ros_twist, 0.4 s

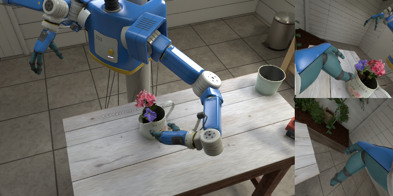R 442 5 340, 0 0 -100, 100 0 0, 96, tips 15 -12 123, 21 106 124, 4 106 125. L 339 487 182, -44 -76 -48, -86 51 0, 41, tips 15 -8 125, 15 -85 125, 7 -43 74. Base. Camera 902 848 1031, -56 -42 -71, -60 80 0

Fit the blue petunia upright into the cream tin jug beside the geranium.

finished: true
